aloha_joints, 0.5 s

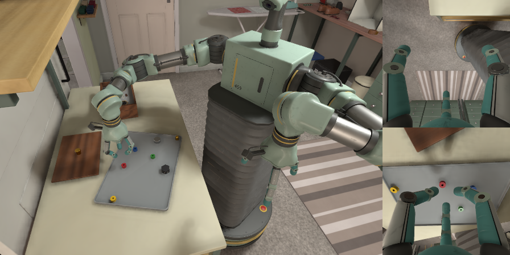R joints 77 37 -76 82 -140 116 -3, 568 -239 89, 0 0 -100, -99 -14 0, 35, tips 0 -26 147, 22 13 147, -22 12 147. L joints 102 60 -82 129 -117 124 -62, 363 270 240, 0 0 -100, 0 -100 0, 142, tips 0 82 147, 71 -41 147, -71 -41 147. Torso joints 391. Base. Camera 802 389 764, -53 -53 -66, -72 69 3
[1.778, 1.047, -1.434, 2.259, -2.047, 2.170, -1.085, 1.00, 0.000, 0.082, 0.147, 0.071, -0.041, 0.147, -0.071, -0.041, 0.147, 1.340, 0.640, -1.323, 1.438, -2.442, 2.025, -0.050, 0.25, 0.000, -0.026, 0.147, 0.022, 0.013, 0.147, -0.022, 0.012, 0.147, 0.391, 0.000, 0.000, 0.000]

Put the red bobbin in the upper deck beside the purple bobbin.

[1.778, 1.047, -1.434, 2.259, -2.047, 2.170, -1.085, 1.00, 0.000, 0.082, 0.147, 0.071, -0.041, 0.147, -0.071, -0.041, 0.147, 1.259, 0.598, -1.318, 1.388, -2.464, 1.935, -0.012, 0.25, 0.000, -0.026, 0.147, 0.023, 0.013, 0.147, -0.023, 0.013, 0.147, 0.391, 0.000, 0.000, 0.000]
